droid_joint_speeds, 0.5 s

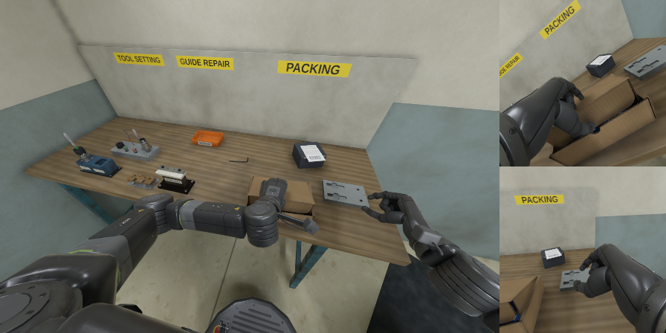R joints -6 69 -11 138 0 -43 110, 433 -249 151, 57 51 -64, 82 -42 39, 13, tips 15 27 124, 15 66 126, 6 43 74, -10 40 66, -21 39 60. L joints 52 23 -77 126 -5 -96 79, 433 2 99, 42 -10 -90, -91 1 -42, 37, tips 15 -10 124, 15 -79 125, 6 -44 71, -10 -40 63, -22 -40 56. Torso joints 315. Base. Head 14 42. Camera 83 18 561, 70 18 -69, 24 -97 -1

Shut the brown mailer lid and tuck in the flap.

[0.00, 0.00, 0.00, 0.00, -0.01, 0.00, 0.00, 0.87, 0.000, 0.000, 0.000, 0.000, 0.000, 0.000, 0.000, 0.000, 0.000, 0.000, 0.000, 0.000, 0.000, 0.000, 0.000, 0.05, -0.05, 0.22, -0.08, 0.54, -0.09, -0.09, 0.80, 0.000, -0.011, 0.000, 0.002, 0.011, -0.002, 0.000, 0.000, -0.005, 0.000, -0.003, -0.008, 0.000, -0.002, -0.006, 0.002, 0.000, 0.000, 0.000, 0.00, 0.00]
